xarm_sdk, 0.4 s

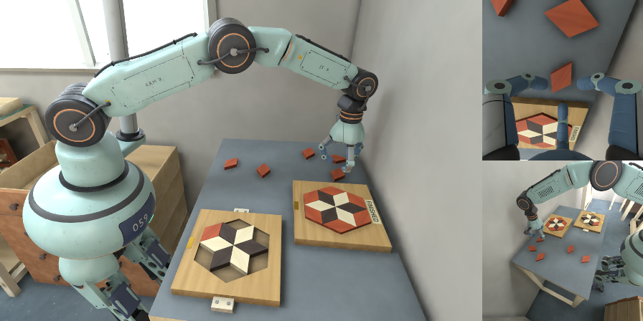R 573 320 43, -1 -1 -100, 97 -23 -1, 48, tips 0 -32 132, 28 16 133, -27 16 133. Base. Camera 522 -454 509, -28 80 -53, 95 32 -2
arm.set_servo_cartesian([573.0, 319.9, 43.0, -179.7, 0.5, 76.5])
arm.set_gripper_position(289)
arm.move_thumb(0.0, -32.1, 132.4)
arm.move_index(28.1, 16.2, 133.2)
arm.move_middle(-27.4, 16.3, 132.8)
base.move(0.0, 0.0, 0.0)

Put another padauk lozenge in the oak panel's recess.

arm.set_servo_cartesian([572.1, 320.9, 32.3, -179.8, 0.3, 76.5])
arm.set_gripper_position(290)
arm.move_thumb(0.0, -32.2, 132.3)
arm.move_index(28.2, 16.2, 133.1)
arm.move_middle(-27.4, 16.4, 132.7)
base.move(0.1, 0.0, 0.0)
